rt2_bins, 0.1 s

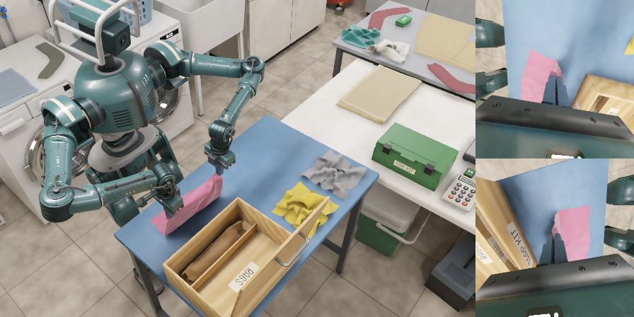R 376 -127 949, -9 1 -100, -100 3 9, 3. L 379 119 956, -9 -1 -100, 100 -2 -9, 2. Base. Camera 1142 -591 2084, -48 51 -72, 75 66 -4

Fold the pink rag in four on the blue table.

0 133 128 122 128 126 127 244 134 128 122 128 125 128 248 128 128 128
